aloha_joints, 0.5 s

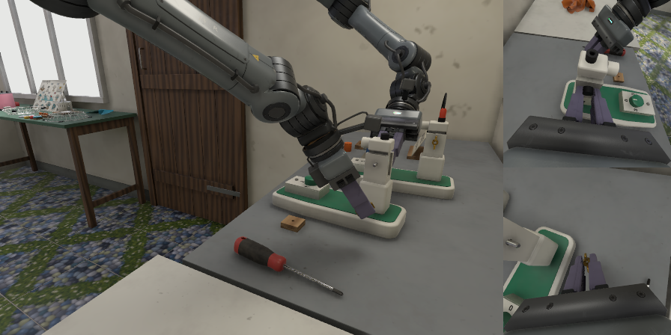R joints 33 36 -85 90 -6 -43 -110, 459 -109 883, 52 19 -83, 39 -92 3, 13. L joints 53 28 -92 64 -37 28 -155, 469 37 939, -11 -78 -62, -99 13 0, 18. Torso joints 641. Base. Camera 530 -627 1127, -48 82 -32, 87 50 -2
[0.922, 0.484, -1.605, 1.116, -0.641, 0.487, -2.712, 0.20, 0.579, 0.636, -1.484, 1.579, -0.108, -0.747, -1.911, 0.13, 0.641, 0.000, 0.000, 0.000]

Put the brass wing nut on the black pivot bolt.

[0.922, 0.485, -1.605, 1.117, -0.641, 0.487, -2.712, 0.10, 0.604, 0.705, -1.643, 1.568, 0.205, -0.406, -2.214, 0.00, 0.641, 0.000, 0.000, 0.000]
